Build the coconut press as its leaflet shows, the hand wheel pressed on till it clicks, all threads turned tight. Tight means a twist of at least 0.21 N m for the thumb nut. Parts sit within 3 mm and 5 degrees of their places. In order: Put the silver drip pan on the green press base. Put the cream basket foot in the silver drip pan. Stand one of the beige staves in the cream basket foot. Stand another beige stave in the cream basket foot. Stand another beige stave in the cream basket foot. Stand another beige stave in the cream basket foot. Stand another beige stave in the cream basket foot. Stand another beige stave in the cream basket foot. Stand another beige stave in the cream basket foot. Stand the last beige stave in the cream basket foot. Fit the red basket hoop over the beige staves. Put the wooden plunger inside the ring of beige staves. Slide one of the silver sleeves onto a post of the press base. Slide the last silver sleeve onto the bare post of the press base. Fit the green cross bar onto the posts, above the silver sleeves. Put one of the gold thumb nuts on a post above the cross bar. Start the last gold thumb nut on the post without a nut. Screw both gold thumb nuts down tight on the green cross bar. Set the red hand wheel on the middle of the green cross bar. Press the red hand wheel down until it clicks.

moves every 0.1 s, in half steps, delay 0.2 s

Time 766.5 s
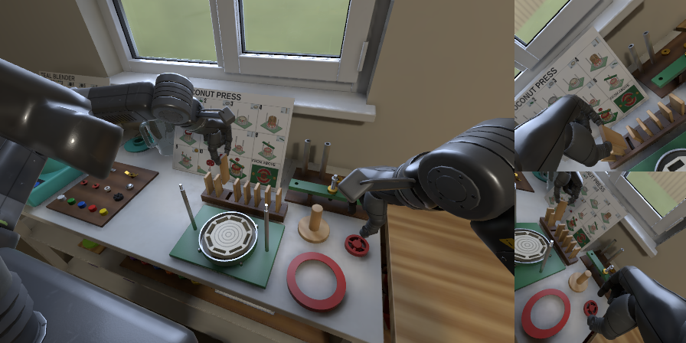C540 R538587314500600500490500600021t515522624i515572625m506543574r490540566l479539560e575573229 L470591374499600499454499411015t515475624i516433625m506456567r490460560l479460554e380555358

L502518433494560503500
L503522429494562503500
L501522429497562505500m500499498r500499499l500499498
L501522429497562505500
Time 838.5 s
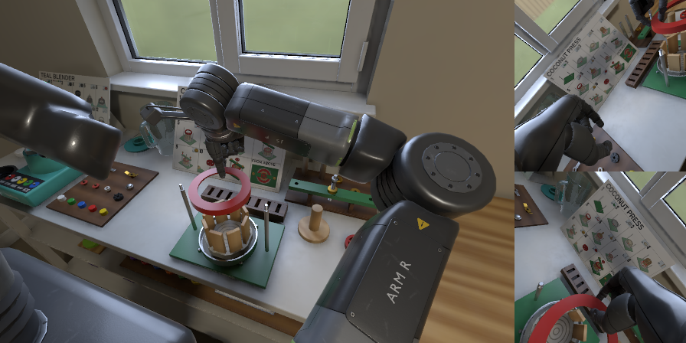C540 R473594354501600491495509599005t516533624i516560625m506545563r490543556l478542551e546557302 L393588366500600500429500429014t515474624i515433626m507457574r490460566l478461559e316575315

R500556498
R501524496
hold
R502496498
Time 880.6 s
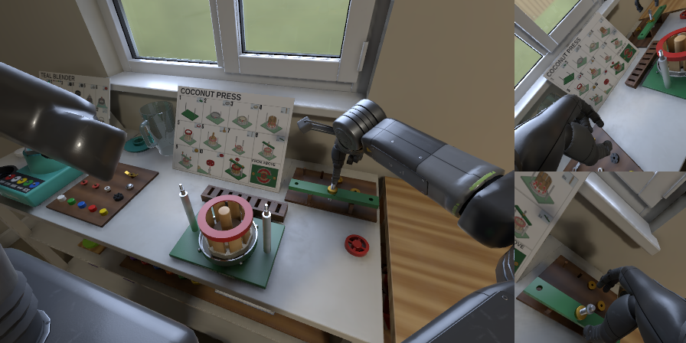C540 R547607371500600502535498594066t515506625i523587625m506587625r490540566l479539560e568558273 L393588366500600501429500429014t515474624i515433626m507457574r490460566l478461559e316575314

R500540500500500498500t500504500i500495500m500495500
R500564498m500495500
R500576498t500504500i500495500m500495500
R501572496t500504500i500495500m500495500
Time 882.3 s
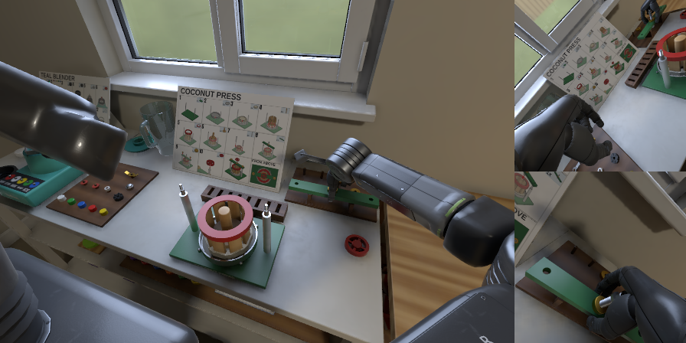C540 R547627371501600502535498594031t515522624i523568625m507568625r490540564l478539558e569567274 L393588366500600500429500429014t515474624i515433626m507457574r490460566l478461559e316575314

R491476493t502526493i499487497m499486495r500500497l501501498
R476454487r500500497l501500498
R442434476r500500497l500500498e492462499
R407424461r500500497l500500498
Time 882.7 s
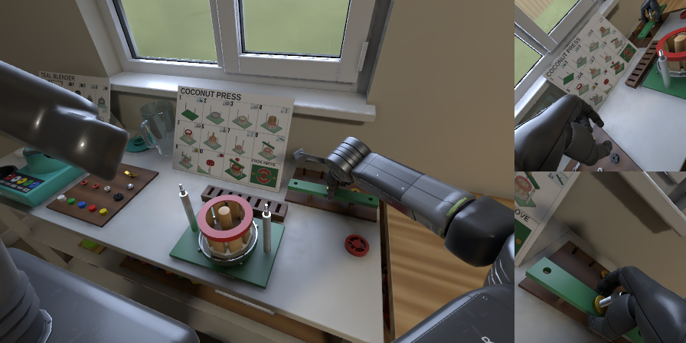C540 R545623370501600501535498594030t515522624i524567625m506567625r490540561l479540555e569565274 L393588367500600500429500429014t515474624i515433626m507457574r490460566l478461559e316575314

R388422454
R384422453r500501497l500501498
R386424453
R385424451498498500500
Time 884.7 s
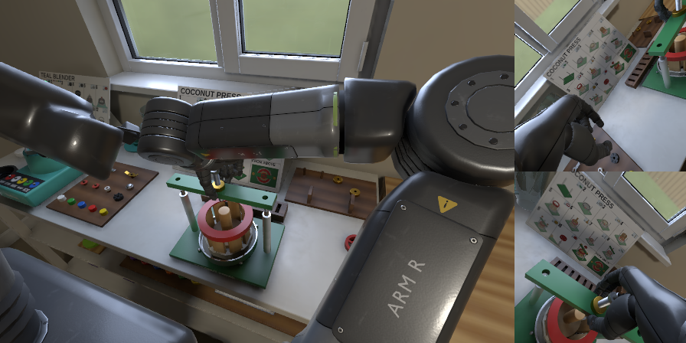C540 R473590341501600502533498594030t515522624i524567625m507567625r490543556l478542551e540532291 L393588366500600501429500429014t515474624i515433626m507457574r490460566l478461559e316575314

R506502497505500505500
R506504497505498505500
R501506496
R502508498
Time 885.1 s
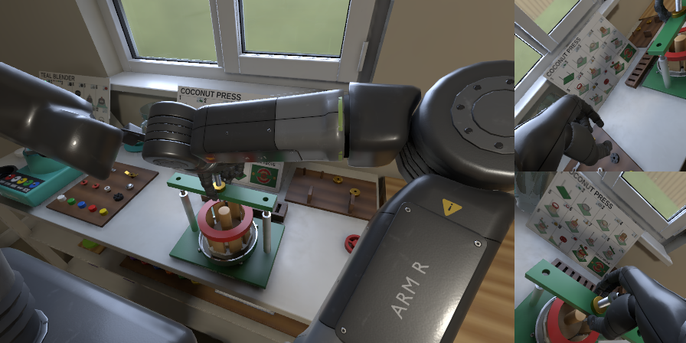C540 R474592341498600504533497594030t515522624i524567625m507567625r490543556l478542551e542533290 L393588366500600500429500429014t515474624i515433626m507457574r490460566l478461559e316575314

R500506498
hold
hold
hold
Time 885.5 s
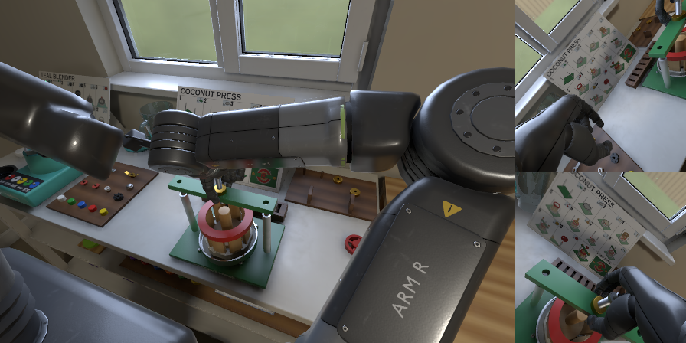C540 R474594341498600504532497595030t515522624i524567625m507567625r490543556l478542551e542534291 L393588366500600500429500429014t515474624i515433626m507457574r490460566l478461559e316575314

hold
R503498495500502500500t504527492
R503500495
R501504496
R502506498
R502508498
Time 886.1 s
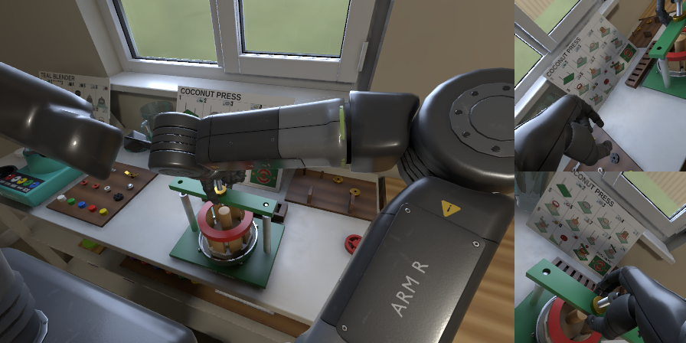C540 R474594341498600504533497594030t516522624i524567625m507567625r490543556l478542551e542535291 L393588366500600500429500429014t515474624i515433626m507457574r490460566l478461559e316575314

R501506496
R499506496
R500506498
R500508498
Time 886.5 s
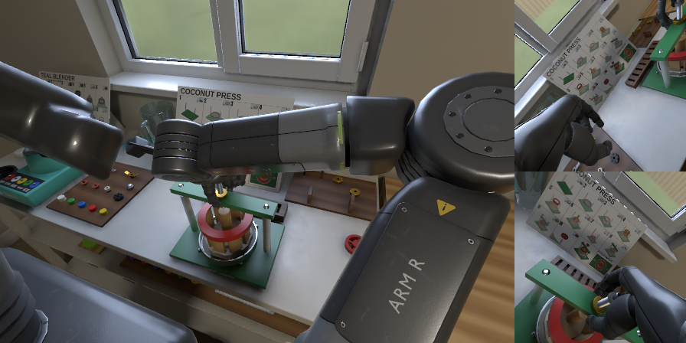C540 R474597341498600504533497594030t516522624i524567625m507567625r490543556l478542551e542536292 L393588367500600500429500429014t515474624i515433626m507457574r490460566l478461559e316575314

R502508498
R501504496
hold
hold
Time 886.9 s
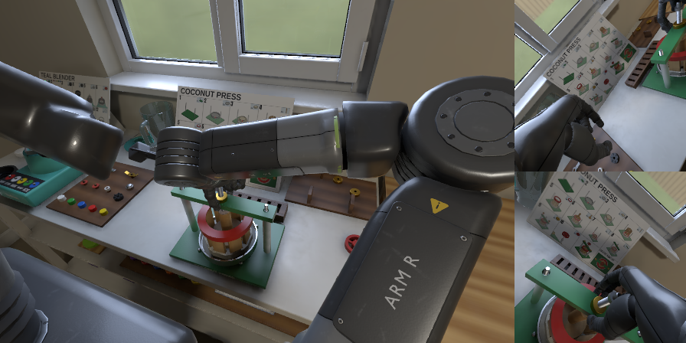C540 R474599341498600504533497594030t516522624i524567625m507567625r490543556l478542551e542537293 L393588367500600500429500429014t515474624i515433626m507457574r490460566l478461559e316575314

R502496498
hold
R502498498t502514497i499493498m499494498
R501496496t500501500i500500501m500499500
R501494496t500499500i500501500m500501500
Rt500498500i500501500m500501500
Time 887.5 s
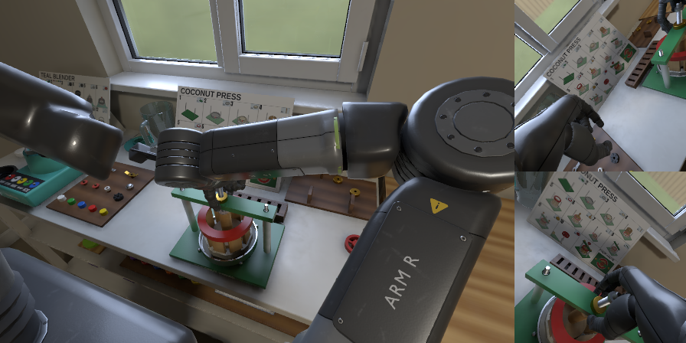C540 R474599340498600504533497594033t516521625i524569626m507568626r490543556l478542551e542537293 L393588366500600500429500429014t515474624i515433626m507457574r490460566l478461559e316575314

Ri500502499m500502499
R502496498t500498500i500502500m500502500
R502484498t500493500i500509500m500509500r500498504l500499503
R502462498t499494500i499509500m500509500r500499504e496482486
R500430498t499496500r500498507l501498506e496468474
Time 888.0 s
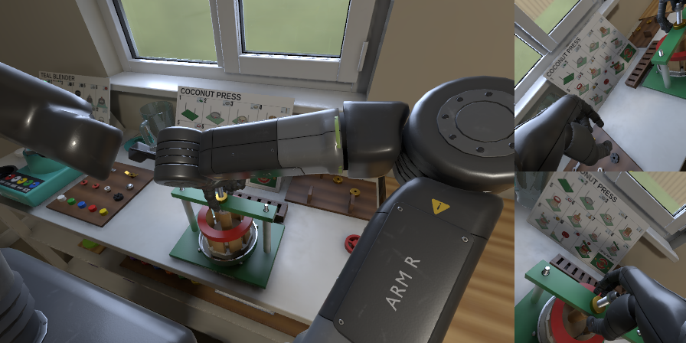C540 R474599340498600504533497594037t516519625i524571626m507571626r490543556l478542551e542536293 L393588366500600500429500429014t515474624i515433626m507457574r490460566l478461559e316575314

R499398496
R506390497r500500503l500500503
R513408504t500501500r500500502l500500502
R529450516500502500500r500500502
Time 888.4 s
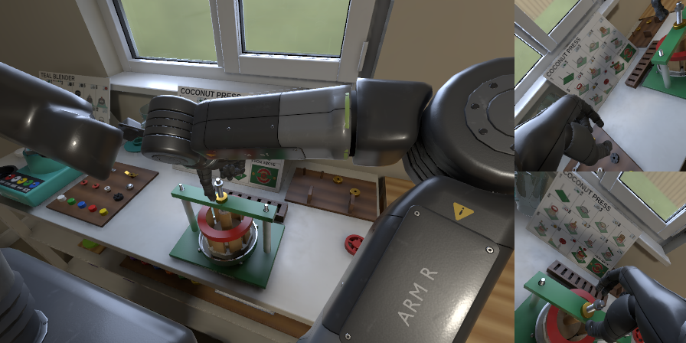C540 R474579340498600504533497594051t515513625i523579626m507579626r490541563l478539557e541529286 L393588366500600500429500429014t515474624i515433626m507457574r490460566l478461559e316575314

R549494527500504500500
R569532540500506498500r500500502l501500501
R587552554500506498500e544544495
R598558560500506500500e549550491
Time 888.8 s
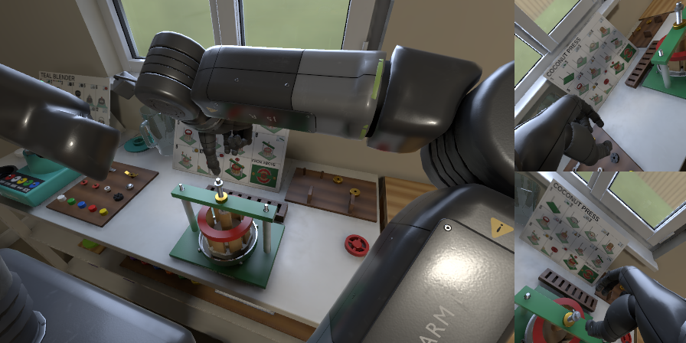C540 R481575345498600504535497594050t515514625i523579626m507579626r490541565l478539558e546532284 L393588366500600500429500429014t515474624i515433626m507457574r490460566l478461559e316575315

R602560559500506500500l500500501e545552491
R604562559500506498500
R602562561500506498500
R603562563500506500500
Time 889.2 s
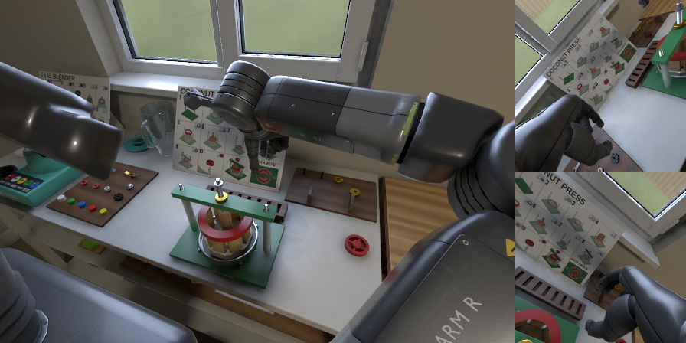C540 R504589359499600503539498592050t515514625i523579626m507579626r490541566l479539560e555543283 L393588366500600500429500429014t515474624i515433626m507457574r490460566l478461559e316575314

R600560562500506500500
R602560561500506498500
R600560562500506498500e508538511
R602562561502506500500e503538518
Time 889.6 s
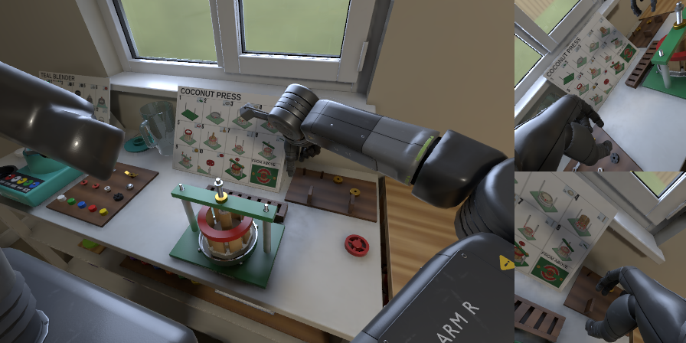C540 R523601371499600501543499590050t515514625i523579626m507579626r490541566l479539560e560554284 L393588367500600500429500429014t515474624i515433626m507457574r490460566l478461559e316575314

R602560561502506500500
R600560562500506500500
R596558562500506498500
R578554551502506498500
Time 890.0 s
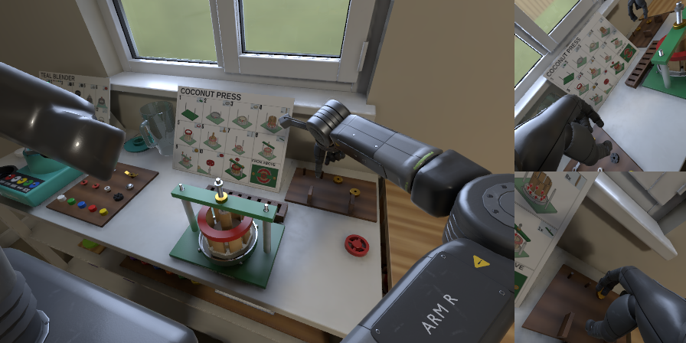C540 R545615385500600500547500588050t515514625i523579626m507579626r490541566l479539560e560562288 L393588366500600500429500429014t515474624i515433626m507457574r490460566l478461559e316575314

R549546531r500499500
R522532515
R507512505
R500500500
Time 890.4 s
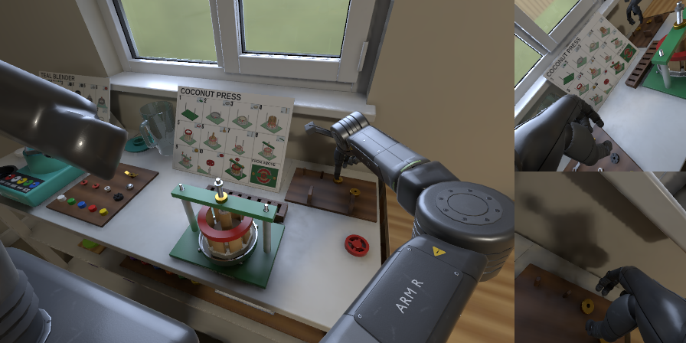C540 R559626394500600500549500587050t515514625i523579626m507579626r490540566l479539560e557569294 L393588367500600500429500429014t515474624i515433626m507457574r490460566l478461559e316575314

hold
hold
hold
hold
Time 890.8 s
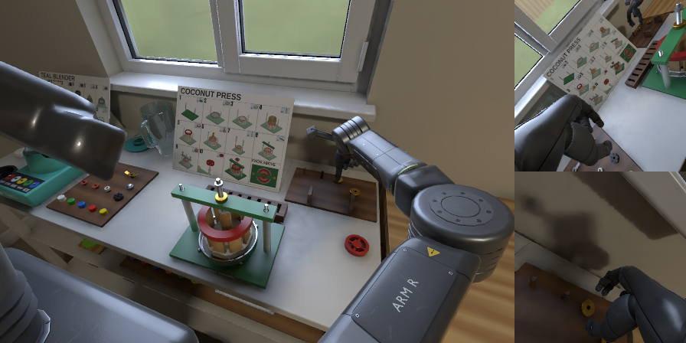C540 R560627394500600501549499587050t515514625i523579626m507579626r490540566l479539560e557570294 L393588366500600500429500429014t515474624i515433626m507457574r490460566l478461559e316575314

hold
R498496500
hold
R500498498
hold
Rt500503500i500497500m500497500
R500508498t500505500i500495500m500495500
R500518498i500495500m500495500
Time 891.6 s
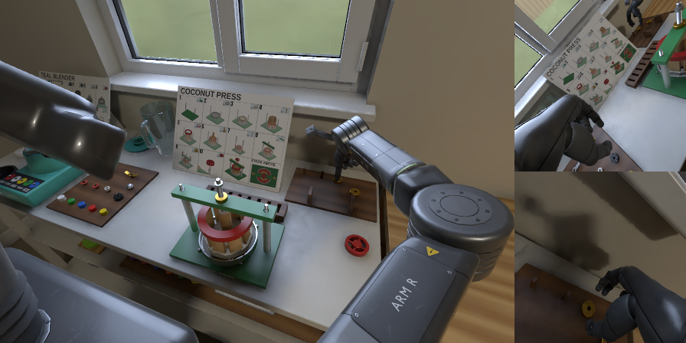C540 R559627394500600501549499587050t515514625i523579626m507579626r490540566l479539560e557570294 L393588366500600500429500429014t515474624i515433626m507457574r490460566l478461559e316575314

R500524498498500502500t500505500i500495500m500495500
R500524498t500505500i500494500m500495500
R500524498i500494500m500495500
R500522498t500505500i500494500m500494500
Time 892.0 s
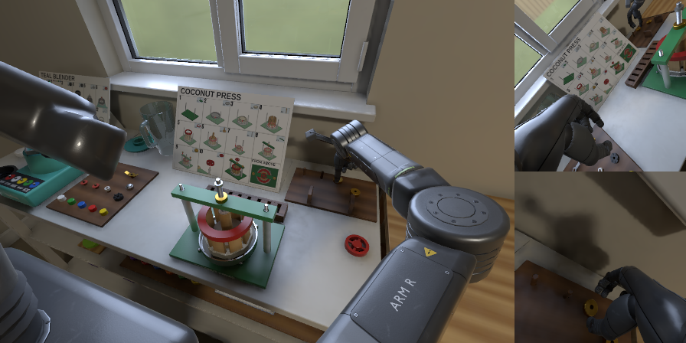C540 R559632394499600500549501587036t515521625i523572626m507572626r490540566l479539560e557572295 L393588366500600500429500429014t515474624i515433626m507457574r490460566l478461559e316575314

R500514498t500505500i500494500m500494500
Rt500505500i500494500m500494500
Rt500502500i500494500m500494500
Rt500504499i500497499m499498499
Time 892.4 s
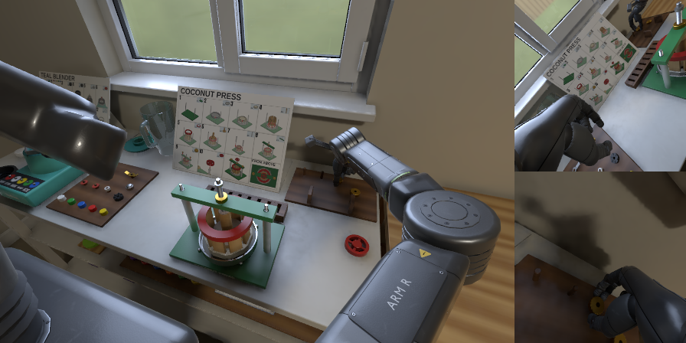C540 R559635394499600500549501587026t515525625i524566626m507566626r490540566l479539560e557574295 L393588366500600500429500429014t515474624i515433626m507457574r490460566l478461559e316575314

Rt500511497i499495498m499496498r500501498l500500498
Rt501519495i499494498m499494497r500500497
Rt502520495i499492498m500493497r500500497l501500497
Ri499491498m500492497r500500497
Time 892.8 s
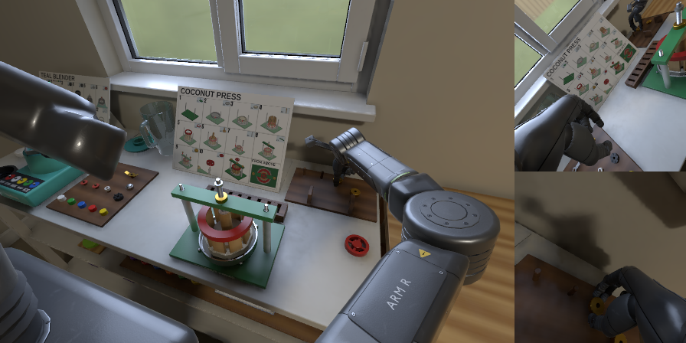C540 R559635394499600500549501587023t515526625i524564625m506564625r490540565l479539559e557574295 L393588366500600500429500429014t515474624i515433626m507457574r490460566l478461559e316575314

Ri498490497m500491497r500500497l501501497
Rt501517495r500500497
Rr500500497l500500498
R502494498r500500497l500500498
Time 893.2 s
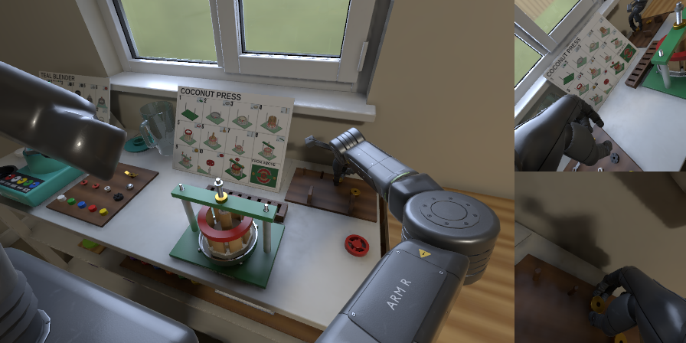C540 R559635394499600500549500587022t516527625i524564626m506564626r490540561l479540556e557574295 L393588366500600500429500429014t515474624i515433626m507457574r490460566l478461559e316575314

R501474496
R497450496i499490497r500501498l500501498
R489426494
R476416489
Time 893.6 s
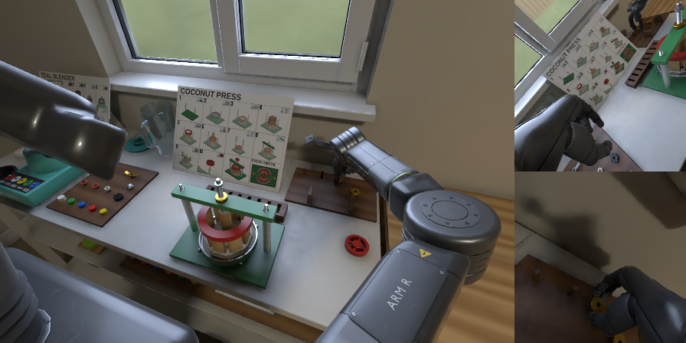C540 R559632394500600500549500587022t516527625i523564626m506564626r490540558l479540553e557571294 L393588367500600500429500429014t515474624i515433626m507457574r490460566l478461559e316575314

R452430477r499501499l500501499
R426450467e500460488
R403458458e497458490
R388452454r500501499l500500499
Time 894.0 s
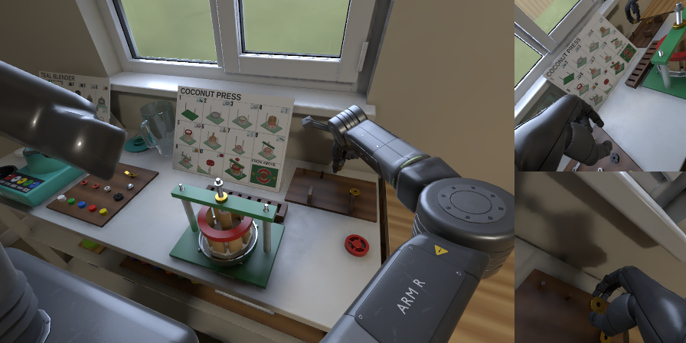C540 R551618391499600500549500587022t516527625i524564626m506564626r490541557l478541552e558563292 L393588366500600500429500429014t515474624i515433626m507457574r490460566l478461559e315575314

R383452451
R381450451
R381450449
R381450449
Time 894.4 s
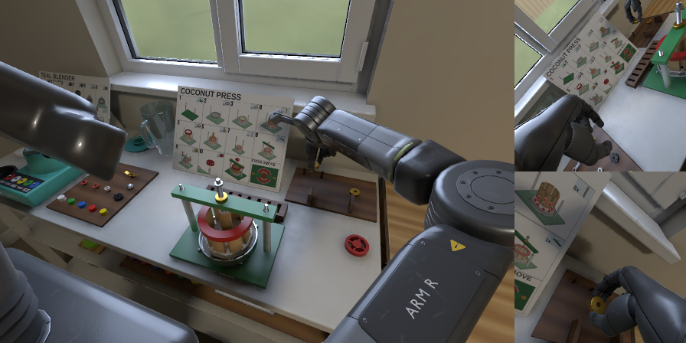C540 R528608382500600500549500587022t516527625i524564626m506564626r490542556l478542551e555554291 L393588366500600500429500429014t515474624i515433626m507457574r490460566l478461559e316575314

R381450449
R381450451
R381450451e439450525
R379450449
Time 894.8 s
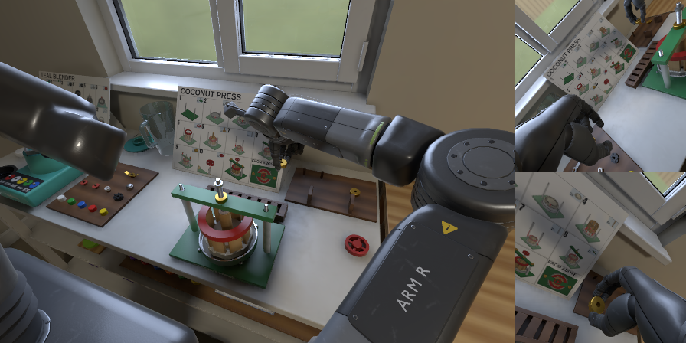C540 R503598372500600500550500587022t516527625i524564626m506564626r490542556l478542551e547546295 L393588366500600500429500429014t515474624i515433626m507457574r490460566l478461559e316575315

R381450449
R381450449
R385450451
R388452452
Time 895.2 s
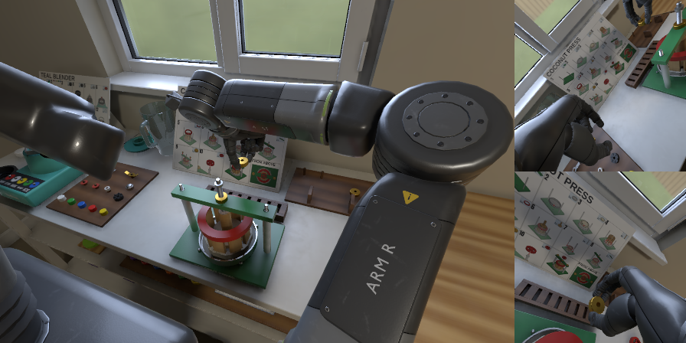C540 R478588362500600500549500587022t516527625i524564626m506564626r490542556l478542551e532535299 L393588366500600500429500429014t515474624i515433626m507457574r490460566l478461559e316575315

R398456457
R418470464
R444502474
R467536483
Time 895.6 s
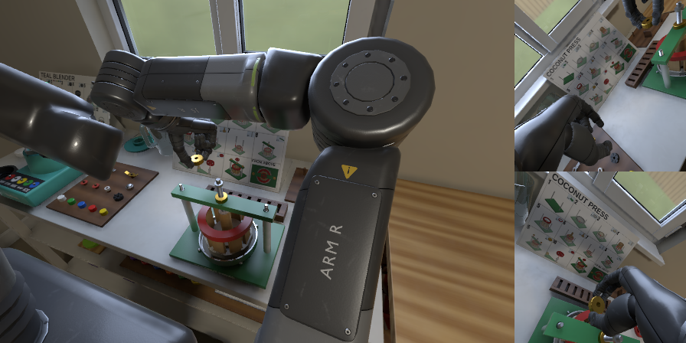C540 R455579352500600500549500587022t516527625i524564626m506564626r490542556l478542551e516528302 L393588366500600500429500429014t515474624i515433626m507457574r490460566l478461559e316575315

R484556490e482514517
R495552497e490512514
R499532496
R501510496
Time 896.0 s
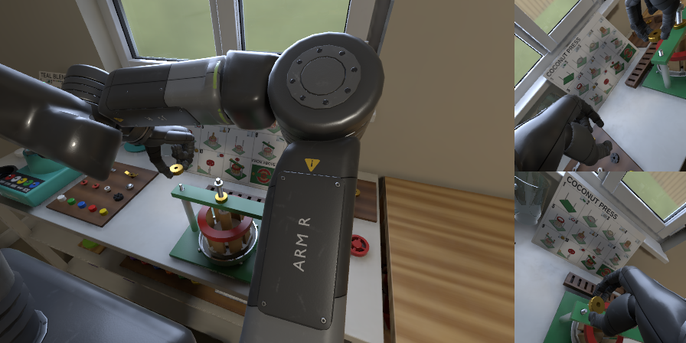C540 R449587350500600500550500587022t516527625i524564626m506564626r490542556l478542551e512530305 L393588367500600500429500429014t515474624i515433626m507457574r490460566l478461559e316575315

hold
hold
hold
hold
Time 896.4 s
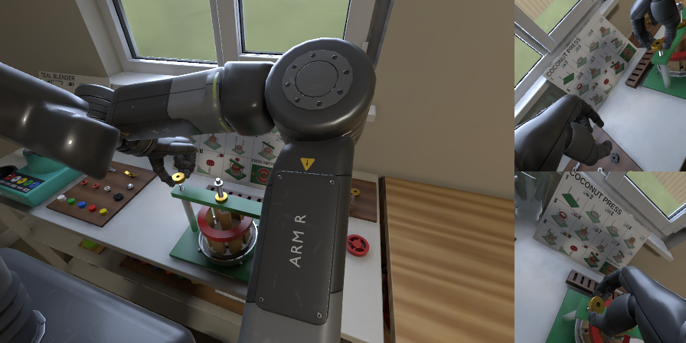C540 R448590350500600500549500587022t516527625i524564626m506564626r490542556l478542551e512531305 L393588366500600500429500429014t515474624i515433626m507457574r490460566l478461559e316575314

hold
R504496497
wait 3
R499502496
R499504494
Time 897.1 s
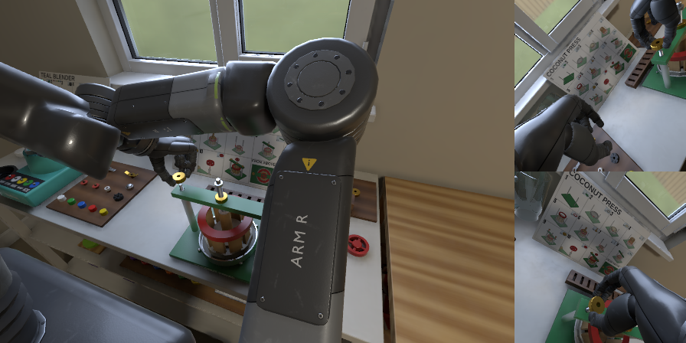C540 R449590350500600500549500587022t516527625i524564626m506564626r490542556l478542551e512531305 L393588366500600500429500429014t515474624i515433626m507457574r490460566l478461559e316575314

R499506494t500517495i498490497m500491496r500501500
R501504496
R502506498
R502508498
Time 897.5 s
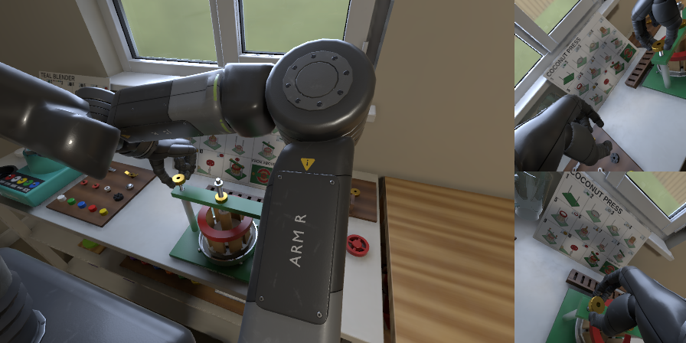C540 R448591349500600500549500587022t515527625i524564626m506564625r490543556l478542551e512531305 L393588366500600500429500429014t515474624i515433626m507457574r490460566l478461559e316575314

hold
R501502496
hold
R502498498
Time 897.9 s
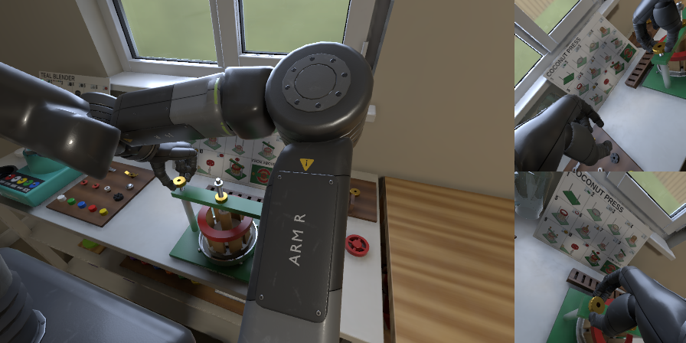C540 R448593349500600500549500587022t515527625i524564626m506564625r490543556l478542551e512532306 L393588367500600500429500429014t515474624i515433626m507457574r490460566l478461559e316575314

hold
R502502498
R502508498
R502510498
R502506498
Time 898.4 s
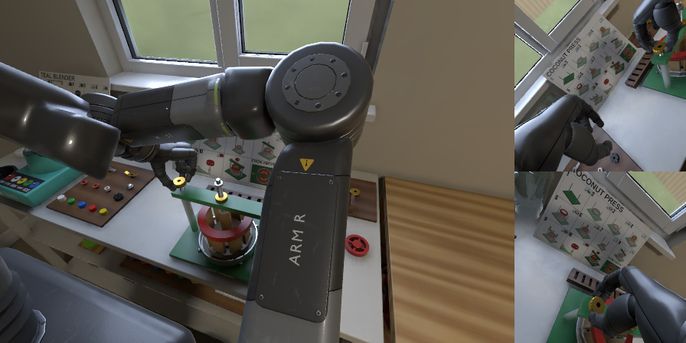C540 R449593349500600500549500587022t515527625i524564626m506564625r490543556l478542551e512532306 L393588366500600500429500429014t515474624i515433626m507457574r490460566l478461559e316575314

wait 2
Rt500510497i499494498m500496498
Rt500501500i500499500m500499500
R500496498t500499500i500501500m500501500
R500492498t500499500i500502500m500502500
R499474496t500499500i500502500m500502500
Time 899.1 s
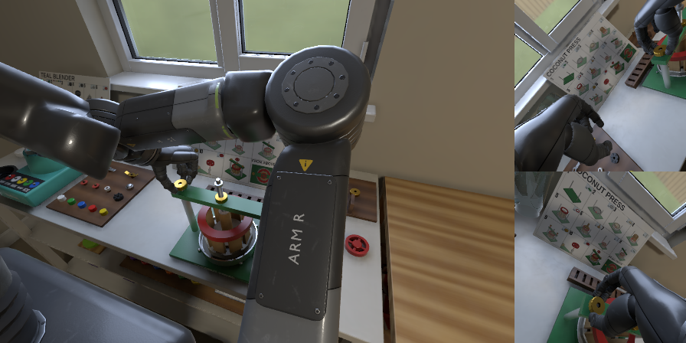C540 R449595349500600500549500587024t515525625i524564626m506564625r490543556l478542551e512533306 L393588367500600500429500429014t515474624i515433626m507457574r490460566l478461559e316575314

R504450497t500498500i500503500m500502500
R521432503500504500500t500493500i500508500m500508500r500499502l500499501
R542432508500508500500t500489500i500513500m500513500r500500504l501498506
R573464515500512500500t500491500r500499504l500499504
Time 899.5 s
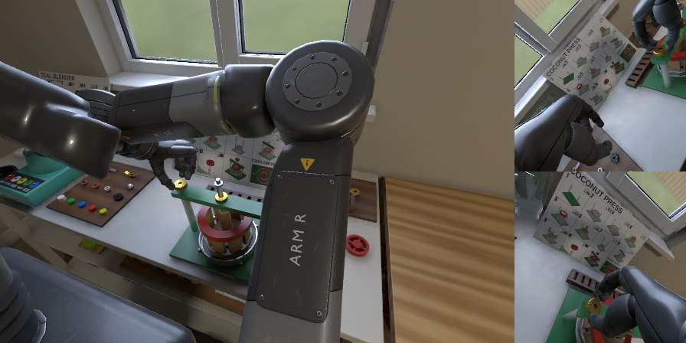C540 R449588349500600500550500587029t515524625i524567626m506567626r490543556l478542551e513530304 L393588366500600500429500429014t515474624i515433626m507457574r490460566l478461559e316575314

R598504522502516500500t500495500r500497504l500499503
R615532527500518498500r500498504l500500502
R617542527500520498500r500499505
R619546527500520500500e568530482
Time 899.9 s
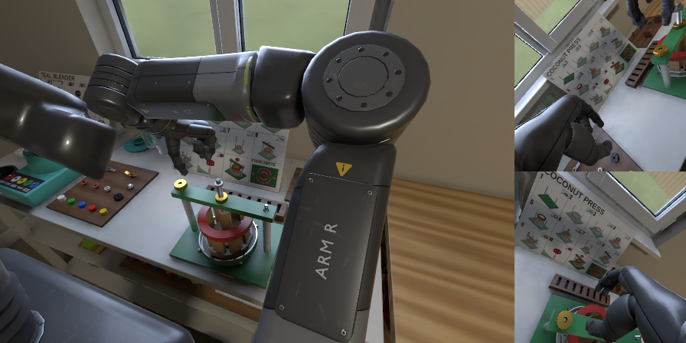C540 R469585354500600500559500581050t515514625i524579626m506580626r490540562l478540556e526531300 L393588366500600500429500429014t515474624i515433626m507457574r490460566l478461559e316575315

R619546527502520500500r500500502l500500502e565530478
R619544527502520500500r500500501e560532479
R619544527500520500500
R621544526500520500500l501500501
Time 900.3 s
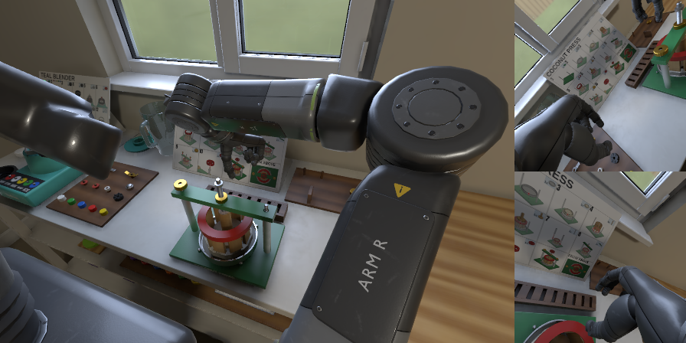C540 R494595361500600500570500571051t515514625i524580626m506580626r490540566l478540558e540538296 L393588366500600500429500429014t515474624i515433626m507457574r490460566l478461559e316575314

R619546527500520498500
R620544528502520498500
R620544528502520500500l500499501
R619544527502520500500
